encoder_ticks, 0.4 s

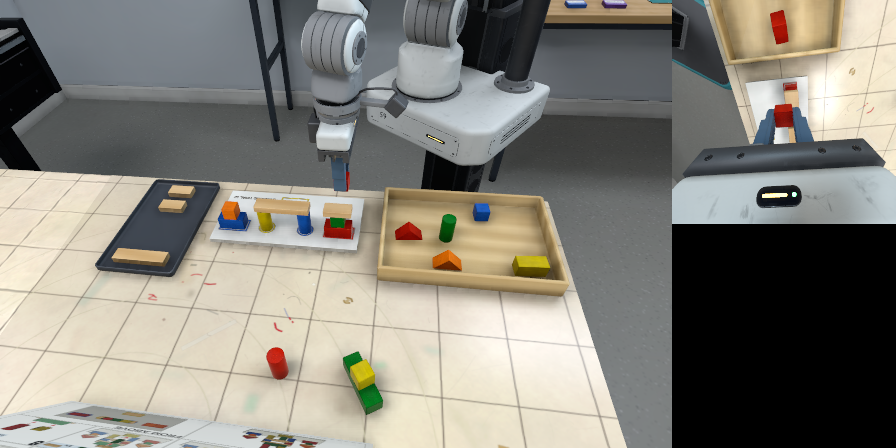R joints -17 20 121 0 39 71, 475 130 132, -1 0 -100, 81 59 -1, 24. Torso joints 437. Base. Camera 847 527 566, -47 -53 -71, -72 70 -4
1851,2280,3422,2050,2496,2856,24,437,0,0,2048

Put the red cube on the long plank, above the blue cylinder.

1926,2337,3347,2042,2515,2774,0,437,0,0,2048
